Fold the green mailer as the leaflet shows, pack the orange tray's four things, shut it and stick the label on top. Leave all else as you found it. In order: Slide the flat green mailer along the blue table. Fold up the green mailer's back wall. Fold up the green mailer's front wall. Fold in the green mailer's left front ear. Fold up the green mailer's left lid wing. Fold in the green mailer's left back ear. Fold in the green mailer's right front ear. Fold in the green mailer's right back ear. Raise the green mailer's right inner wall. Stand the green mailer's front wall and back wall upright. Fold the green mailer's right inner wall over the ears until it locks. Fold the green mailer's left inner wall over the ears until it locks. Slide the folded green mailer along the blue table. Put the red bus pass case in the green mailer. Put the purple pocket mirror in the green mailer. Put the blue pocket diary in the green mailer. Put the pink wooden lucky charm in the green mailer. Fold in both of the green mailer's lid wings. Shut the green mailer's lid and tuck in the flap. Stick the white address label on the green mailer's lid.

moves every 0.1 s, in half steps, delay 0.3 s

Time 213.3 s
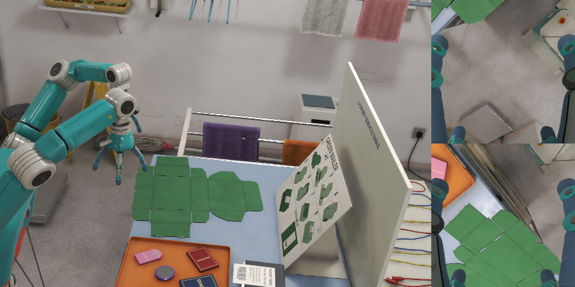C529 R448709592499600500491500600126t500427623i572500623m500572623r428500623e398686550 L433726680500600500509500400126t500573623i573500623m500427623r427500623e376694720

R498498499 L498498499
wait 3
Re498490495 Le498492504
hold
R497498501e497484492 L497498501e497488505
Re497482492 Le497486505
Re496478491 L500498500e496482503
Re497480492 Le498484504
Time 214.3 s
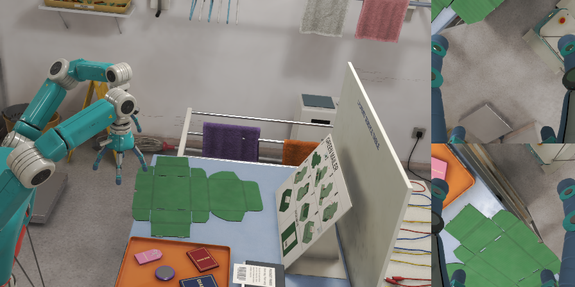C529 R448709592499600500491500600126t500427623i572500623m500572623r428500623e397683549 L433726680500600500509500400126t500573623i573500623m500427623r427500623e376692721

Re497478492 Le498482504
R500498500e498476490 Le497480505
Re496472489 Le497478505
Re496472491 Le497476505
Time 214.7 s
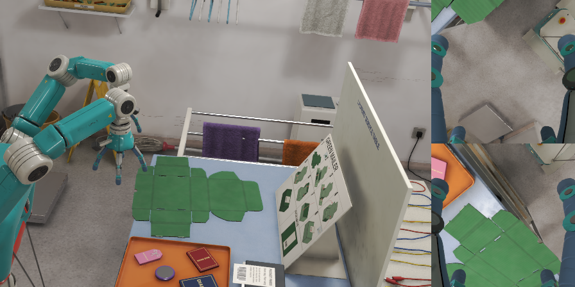C529 R448709592499600500491500600126t500427623i572500623m500572623r428500623e397679547 L433726680500600500509500400126t500573623i573500623m500427623r427500623e375688722

Re497470492 Le496474504
Re498468490 Le497472505
Re498466490 Le498472504
Re497466492 Le498470504
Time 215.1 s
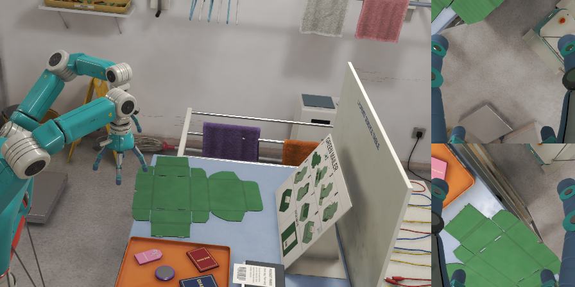C529 R448709592499600500491500600126t500427623i572500623m500572623r428500623e396673545 L433726680500600500509500400126t500573623i573500623m500427623r427500623e375683723

Re499464493 Le498468504
Re499464493 Le500468504
Re501464494 Le501468503
Re501464494 Le501468503
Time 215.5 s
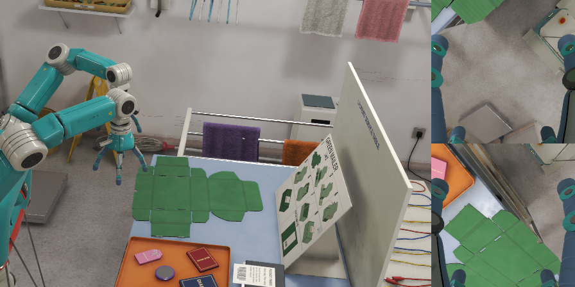C529 R448709592499600500491500600126t500427623i572500623m500572623r428500623e395665544 L433726680499600500509500400126t500573623i573500623m500427623r427500623e374676723

Re503464495 Le503468504
Re502464496 Le504466502
Re504466497 Le504466502
Re505466498 Le504468502
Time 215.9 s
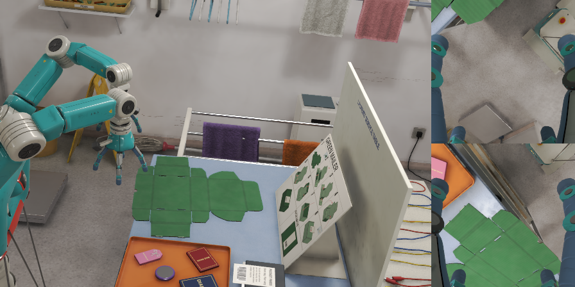C529 R448709592499600500491500600126t500427623i572500623m500572623r428500623e396657542 L433726680499600500509500400126t500573623i573500623m500427623r427500623e375669724

Re505466498 Le506468501
Re504466500 Le506468501
Re506466501 Le506468501
R500498500e506466501 Le507468499
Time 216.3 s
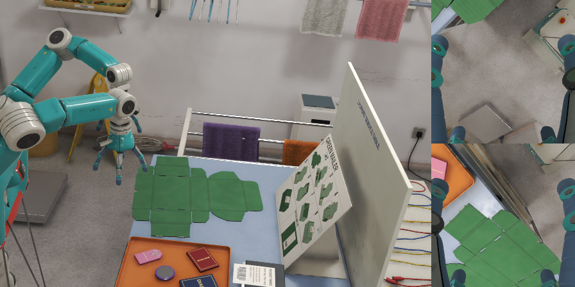C529 R448709592499600500491500600126t500427623i572500623m500572623r428500623e396650542 L433726680499600500509500400126t500573623i573500623m500427623r427500623e376662724

Re506468501 Le509468500
Re508468502 Le510468498
Re508468502 Le510470498
Re507468504 L499498502e510470498
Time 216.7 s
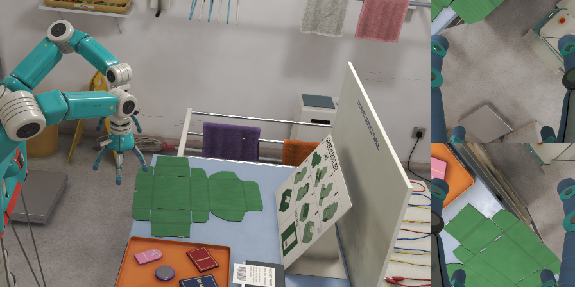C529 R448710592499600500492500600126t500427623i572500623m500572623r428500623e398643542 L433726680499600500509500400126t500573623i573500623m500427623r427500623e377655724

Re507468504 L499498502501500498500e510470498
Re510470503 Le513470497
Re510470503 Le513470497
Re509470505 Le513472497
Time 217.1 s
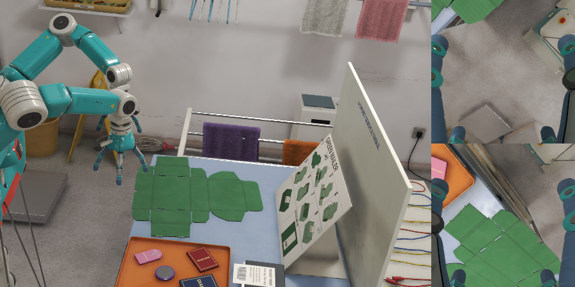C529 R448709592499600500492500600126t500427623i572500623m500572623r428500623e399636543 L433726681499600500509500400126t500573623i573500623m500427623r427500623e379649724

Re509472505 L498496499e513474497
R497496501e511472505 Le513474496
Re510472507 Le513472496
Re510472507 Le513474496
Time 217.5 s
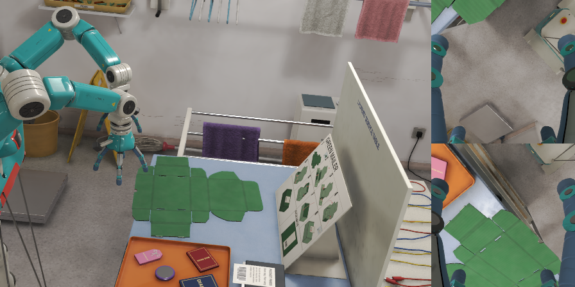C529 R448709592499600500492500600126t500427623i572500623m500572623r428500623e401629544 L433726681500600500509500400126t500573623i573500623m500427623r427500623e382642723

Re511474505 Le513476496
Re512474506 Le515476497
Re512474508 Le516474495
Re512476508 Le514478494
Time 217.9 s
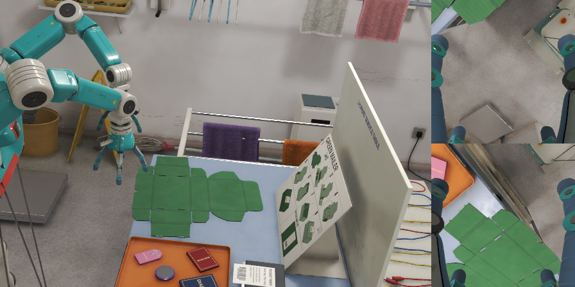C529 R448709592499600500492500600126t500427623i572500623m500572623r428500623e404623545 L433726680500600500509500400126t500573623i573500623m500427623r427500623e385637722

Re510480507 Le512482495
Re508484506 Le511484496
Re506486505 Le509486496
Re507488504 Le508488497
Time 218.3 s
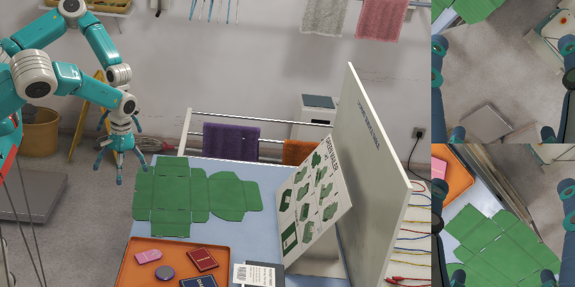C529 R448709592499600500492500600126t500427623i572500623m500572623r428500623e406618547 L433726680500600500509500400126t500573623i573500623m500427623r427500623e388632721

Re507490504 Le508490497
Re504490504 L499494502e506490496
Re504490504 Le505492498
hold
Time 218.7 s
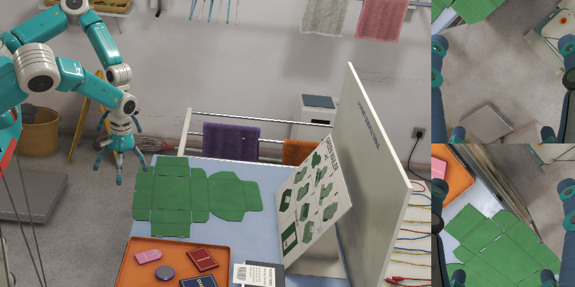C529 R448709592499600500492500600126t500427623i572500623m500572623r428500623e408616548 L433726680500600500509500400126t500573623i573500623m500427623r427500623e390629721

Re504494502 Le504496497
R497496501
hold
hold
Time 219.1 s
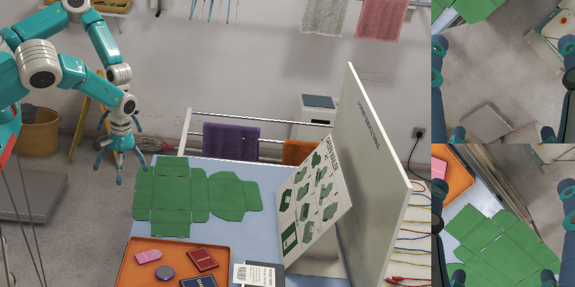C529 R448709592499600500492500600126t500427623i572500623m500572623r428500623e408614548 L433726680500600500509500400126t500573623i573500623m500427623r427500623e391628720

hold
hold
B500500505
R498496499 B498500515
B497500528
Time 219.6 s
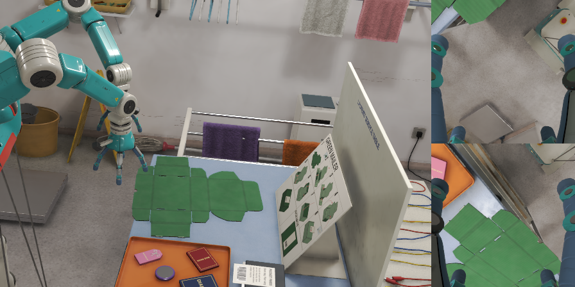C529 R448709592499600500492500600126t500427623i572500623m500572623r428500623e408614548 L433726681500600500509500400126t500573623i573500623m500427623r427500623e391627720

R495494502498498499500 L493496501 B496501541
L495496502 B495502551
R501498503 B494504561
B494505570
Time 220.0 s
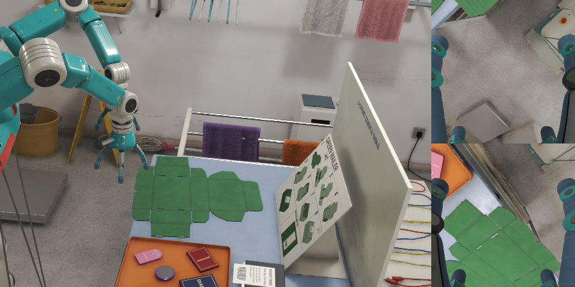C529 R448709597499600500486500599126t500427623i572500623m500572623r428500623e411614553 L428725685500600500514500401126t500573623i573500623m500427623r427500623e382627723

R499498502 L499498502 B493507576
B492509580
B492512584
R500498500 B493514588
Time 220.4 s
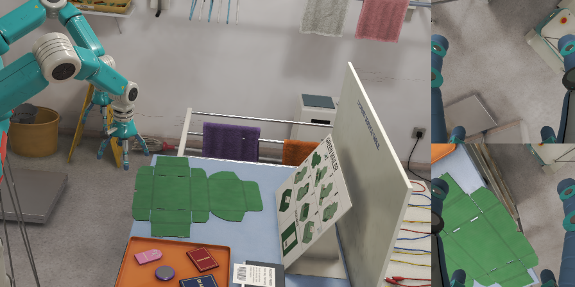C529 R446709616499600499469501595126t500427623i572500623m500572623r428500623e418614567 L412725699500600500531500405126t500573623i573500623m500427623r427500623e358627728

B495516588
B496518583
B497520571
B498523558
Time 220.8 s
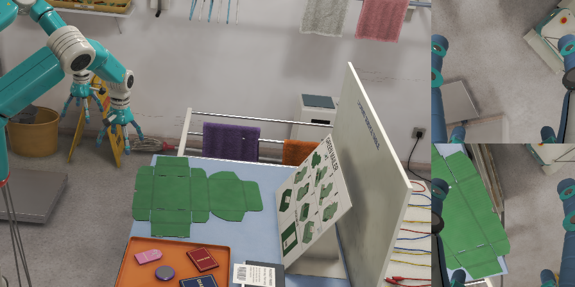C529 R439709637500600499450501587126t500427623i572500623m500572623r428500623e422614584 L388725711500600500550500413126t500573623i573500623m500427623r427500623e329627729

B499525546
R500498500 B499527531
L502498501 B500528516
R501496494 L502496496 B504529508
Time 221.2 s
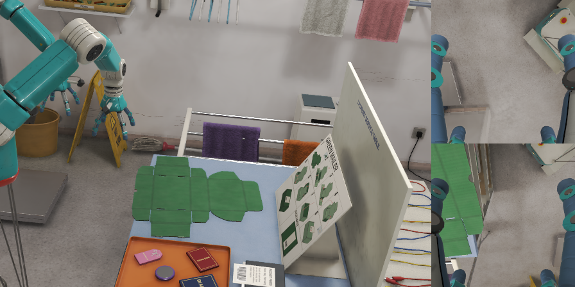C529 R431709656500600499435501576126t500427623i572500623m500572623r428500623e425614599 L367725718500600500565500424126t500573623i573500623m500427623r427500623e308627726

B513530499
B525530484
L509502505 B537530482
B548529483
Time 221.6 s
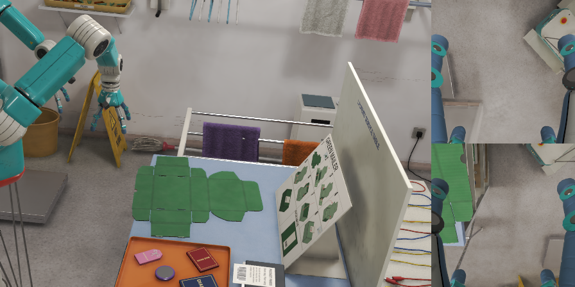C529 R428709663500600499429501570126t500427623i572500623m500572623r428500623e427614607 L359725721500600500571500430126t500573623i573500623m500427623r427500623e302627726

B557528484
B561527485
B562527485
B562526484
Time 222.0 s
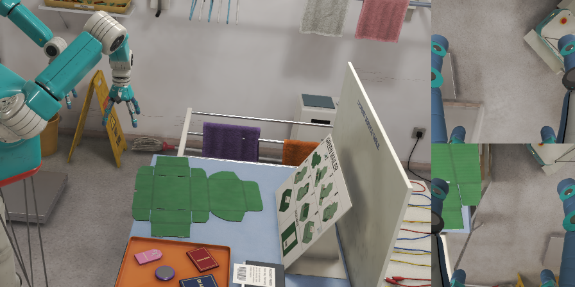C529 R440709678500600499428501569126t500427623i572500623m500572623r428500623e441614622 L371725735500600500572500431126t500573623i573500623m500427623r427500623e315627740

B557525483
B549525483
B539525482
R495494493 B526524479
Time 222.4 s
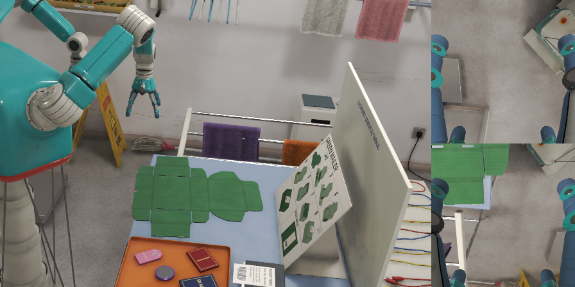C529 R457709699500600499427501568126t500427623i572500623m500572623r428500623e458614642 L387726754500600500573500432126t500573623i573500623m500427623r427500623e330627757

B513525477
B504525471
B500524470
B499522472
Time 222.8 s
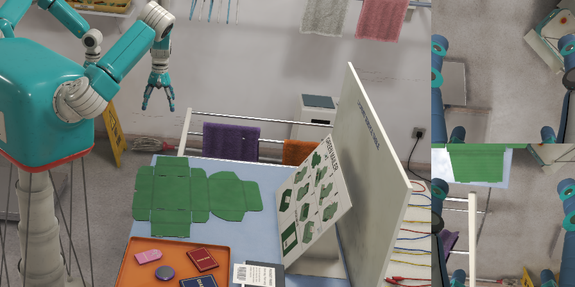C529 R466709710500600499426501567126t500427623i572500623m500572623r428500623e466614650 L395726765500600499574500433126t500573623i573500623m500427623r427500623e338627766

B498521466
R500498500 B498520455
L502496496500502500500 B497518449
B497516442
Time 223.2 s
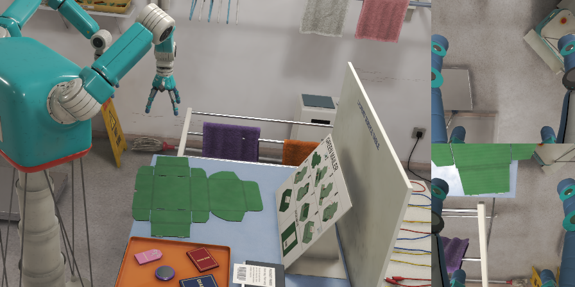C529 R471709701500600499433501574126t500427623i572500623m500572623r428500623e465614640 L406725762500600500567500426126t500573623i573500623m500427623r427500623e351627769

B497514436
R500498500 B498512429
R501498498500502500500 L501498498 B498510423
B499507423
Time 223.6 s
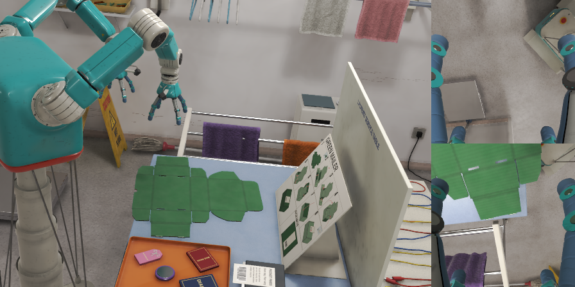C529 R476709682500600499447501585126t500427623i572500623m500572623r428500623e460614623 L423725754500600500553500415126t500573623i573500623m500427623r427500623e370628770

L501498498 B499505424
B500502427
R500498500 B500499431
B501497436
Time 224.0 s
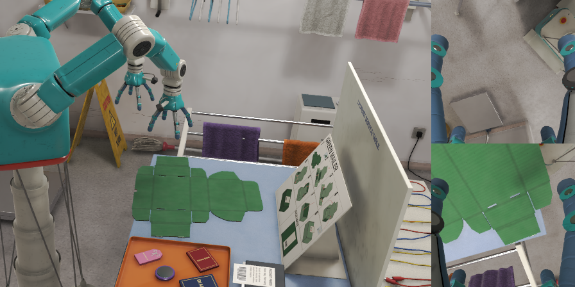C529 R479709657499600499467501595126t500427623i572500623m500572623r428500623e451614603 L444725739500600500533500405126t500573623i573500623m500427623r427500623e396628767

B501495445
L499498502 B501493455
B500491466
R499498502 B500490478
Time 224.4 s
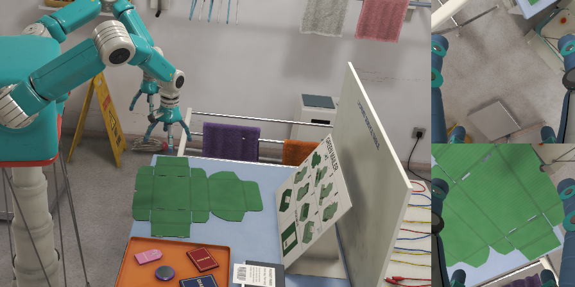C529 R478709636499600499486501599126t500427623i572500623m500572623r428500623e441614589 L459725723500600500514500401126t500573623i573500623m500427623r427500623e417628760

hold
R496496503501498498500 L495496502
hold
R497496501500500500500
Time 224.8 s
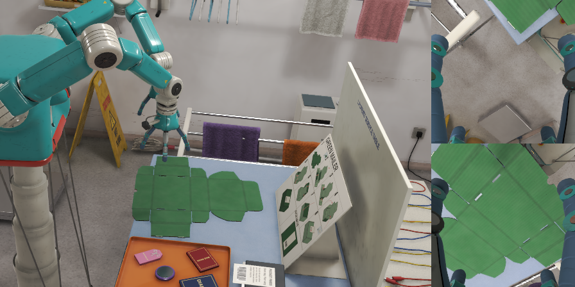C529 R478709627499600499495501600126t500427623i572500623m500572623r428500623e437614585 L466726716500600500505500400126t500573623i573500623m500427623r427500623e425628757

hold
hold
hold
hold
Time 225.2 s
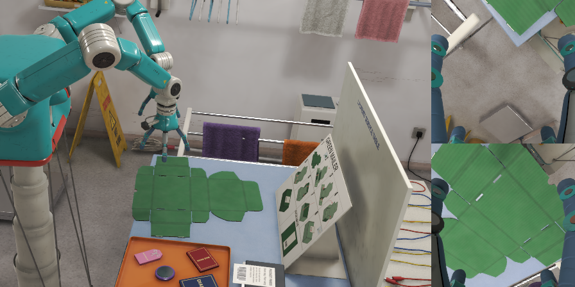C529 R478709627499600500495500600126t500427623i572500623m500572623r428500623e437614585 L466725716500600499505499400126t500573623i573500623m500427623r427500623e425627757

B500500500
L500498491496500500500
L503498477489502499500
L505498460483502498500e507508495
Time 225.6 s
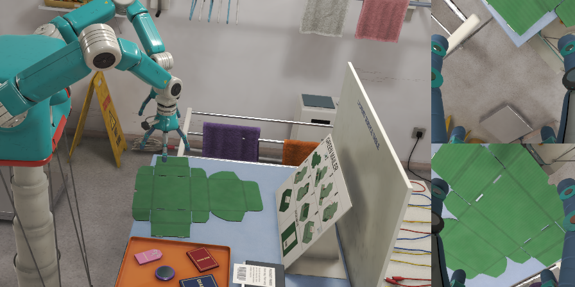C529 R478709627499600500495500600126t500427623i572500623m500572623r428500623e437614585 L466725716500600499505499400126t500573623i573500623m500427623r427500623e425628757

L509496442476502499500e512508490
L516494425468502497500e514514489
L523490411460500495500e515520492
L528484400454498493500e515524492
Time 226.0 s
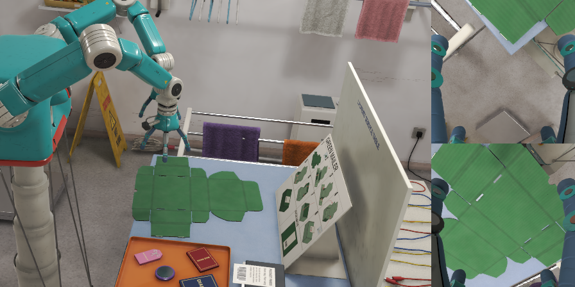C529 R478709627499600500495500600126t500427623i572500623m500572623r428500623e437614585 L467726710500600490504490401126t500573623i573500623m500427623r427500623e426629756

L537474391450496488500e518528491
L546464387445492485500e519532489
L558452390444486483500e520534488
L571444399444478478500e520538488
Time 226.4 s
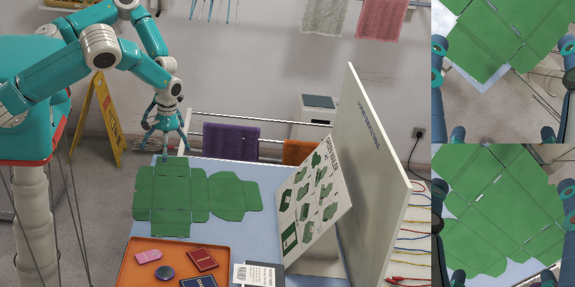C529 R478709627499600500495500600126t500427623i572500623m500572623r428500623e437614585 L473723689504592461504461408126t500573623i573500623m500427623r427500623e430634754

L583436412445470476500e520542488
L592436430449462476500e519550489
L598440453454454479500e518552487
L602450480462446483500e515550488
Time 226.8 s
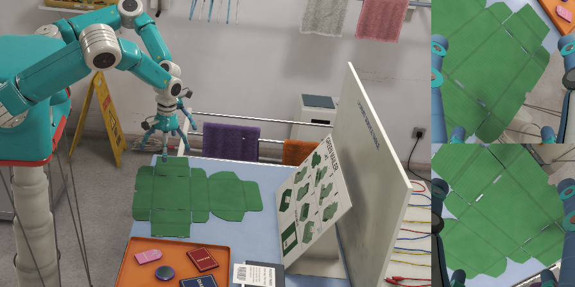C529 R478709627499600500495500600126t500427623i572500623m500572623r428500623e437614585 L487712665523567429506426432126t500573623i573500623m500427623r427500623e434642751

L602466507470440489500e514548485
L594488527479436498500e515556483
L579510542487436507500e513558484
L562536558495438518500e510554485
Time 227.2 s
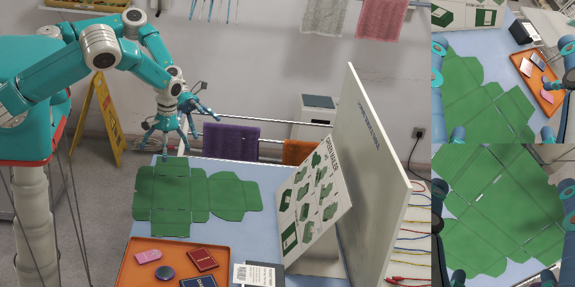C529 R478709627499600500495500600126t500427623i572500623m500572623r428500623e437614585 L510700657557539427514409462126t500573623i573500623m500427623r427500623e438652748

L540556563502442528500e504552488
L518572561506448537500e502554487
L499566560507456539500e504544488
L483554561509462540500e499532497
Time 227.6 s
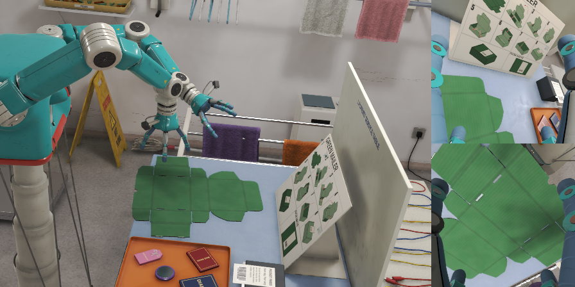C529 R478709627499600500495500600126t500427623i572500623m500572623r428500623e437614585 L527706668580541457536409480126t500573623i573500623m500427623r427500623e440663744

L472536555511470541500e496520503
L465528547511476541500e498514499
L456528538509482540500e497516501
L456522529505488538500e496516503
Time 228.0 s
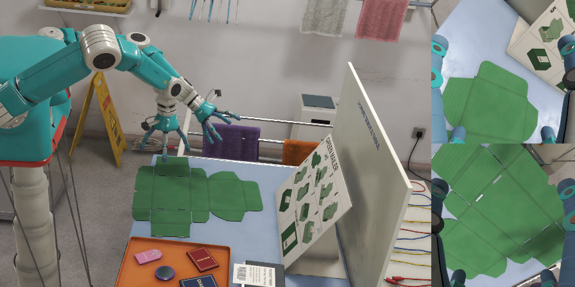C529 R478709627499600500495500600126t500427623i572500623m500572623r428500623e437614585 L526719682573566485566425491126t500573623i573500623m500427623r427500623e440670744

L457516523505494534500e500510500
L461510516503496529500e500508500
L468506511502498523500e501504498
L477504506501500516500e501504498
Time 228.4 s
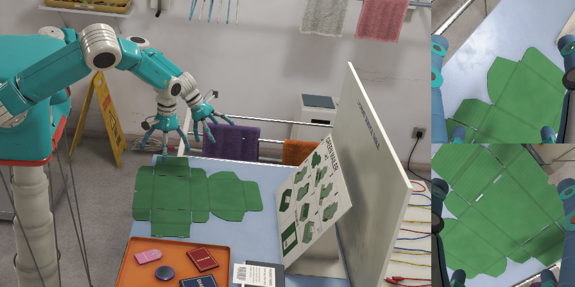C529 R478709627499600500495500600126t500427623i572500623m500572623r428500623e437614585 L517726690552586496586448495126t500573623i573500623m500427623r427500623e439673744

L487500503501500507500e501502498
L495498502501500503500e501502498
hold
hold
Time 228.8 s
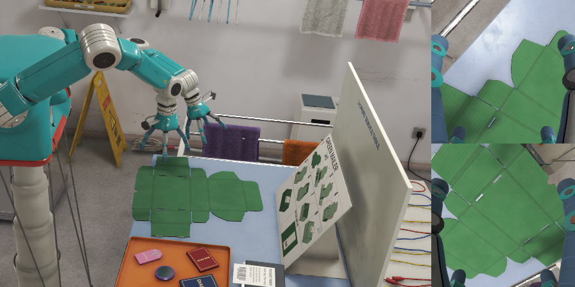C529 R478709627499600500495500600126t500427623i572500623m500572623r428500623e437614585 L511728692538592498592462495126t500573623i573500623m500427623r427500623e439674744

hold
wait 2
L496494498
hold
L497494501
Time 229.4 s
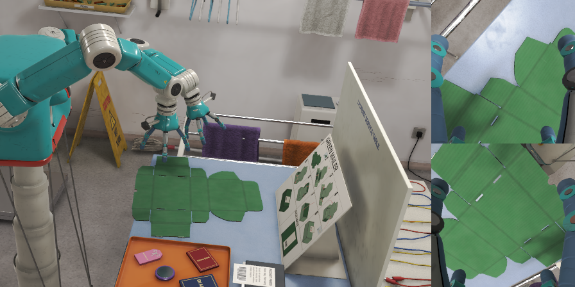C529 R478709627499600500495500600126t500427623i572500623m500572623r428500623e437614585 L511728692537593498593463495126t500573623i573500623m500427623r427500623e439674744

hold
hold
R504502496498492499500t500504500i496500500m500496500r504500500e507510490 L498498499t500496500i496500500m500504500r504500500
R513508488497484496500t500512500i488500500m500488500r512500500e516520481 L498500499t500488500i488500500m500512500r512500500
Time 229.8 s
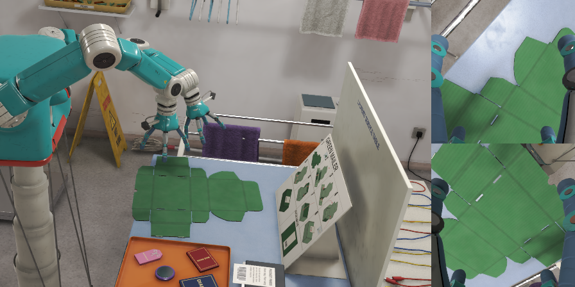C529 R478709627499600500495500600126t500427623i572500623m500572623r428500623e437614585 L510728692537593498593463495126t500573623i573500623m500427623r427500623e439674744

R526518480495470493500e523532473 L498506499t500488500i488500500m500512500r512500500
R533524474491458491500t500510499i489500499m500489499r510500499e527544469 L497508501t500490500i489500500m500511500r511500500
R540530471489452490500t500507499i490500499m500490499r510500499e525546472 L497508501t500493500i489500500m500511500r511500500
R543530468488450489500t500506500i489500500m500489500r511500500e519538480 L497506501t500495500i489500500m500511500r511500500
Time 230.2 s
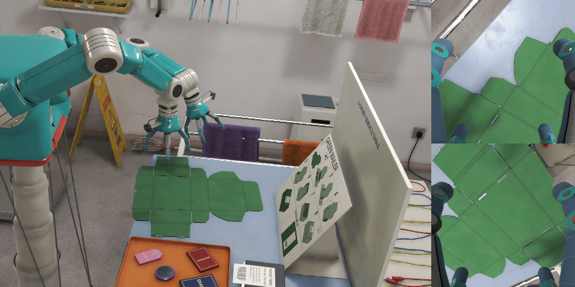C529 R481711625502600498482503598112t500437624i563500624m500563624r437500624e440618581 L510728692537593498593462495112t500563623i563500624m500437624r437500624e439674744

R543530468488448487500t500505500i488500500m500488500r512500500e515532488 L498508499t500495500i489500500m500511500r511500500
R542530470490450488500t500506500i488500500m500488500r513500500e513528488 L498508499t500495500i489500500m500511500r511500500
R543532468490450488500t500507500i495500500m500495500r505500500e512528490 L498508499t500493500i491500500m500509500r509500500
R543532468489448490500t500508500i495500500m500495500r505500500e512528490 L498508499t500492500i496500500m500505500r505500500
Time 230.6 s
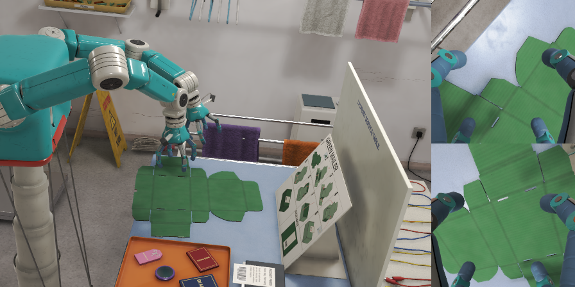C529 R491718619512599492448513585093t500445623i551500623m500551623r449500623e444626577 L510731692537593498593463495093t500555624i551500623m500449623r449500623e439675744

R543530468488448489500t500508500i497500500m500497500r503500500 L496510500t500491500i496500500m500504500r504500500
R543530468488448487500t500500501i494500500m500494500r506500500 L496508500t500500499i494500499m500505499r505500499
R541530467490450488500t500514498i475500494m500475494r525500494e511540470 L498508499t500488498i475500494m500524494r524500494
R541530467489450490500t500503500i496500500m500496500r504500500e509546464 L498506499t500499500i498500500m500502500r502500500
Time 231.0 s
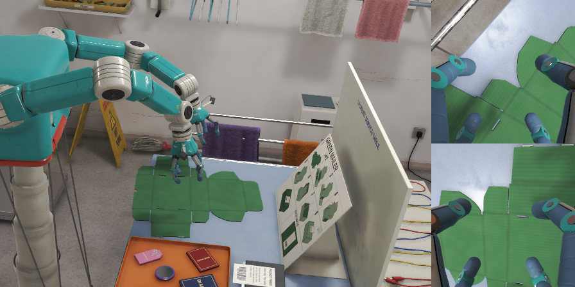C529 R501726612522597491422523558077t500454623i544500623m500544623r456500623e447632574 L510733692537593498593462495076t500547624i544500624m500457624r457500624e439677744

R540530469489452490500t500519496i480500495m500480495r520500495e507542472 L498506499t500483497i483500496m500517496r517500496
R537528472490454488500t500497500i512500502m500512502r488500502e505532480 L497506501t500501501i512500502m500488502r488500502
R529518479493464492500t500496501 L497504501
R517512484496478496500
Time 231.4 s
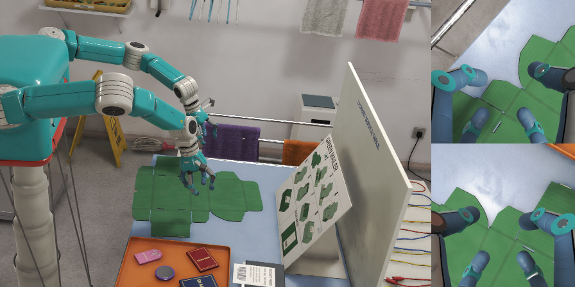C529 R510733605532594495409533524055t500462622i531500622m500531622r469500622e449641568 L510735692537593498593463495058t500540623i532500622m500468622r468500622e439678744

R508504493499490497500
Rt500499500
hold
hold
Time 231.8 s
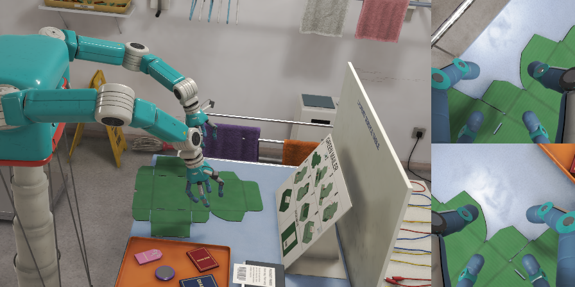C529 R515737602537593498407537505068t500459623i540500623m500540623r460500623e449645565 L510736692537593498593463495068t500541623i540500623m500459623r459500623e439678743

hold
hold
R496494500
hold
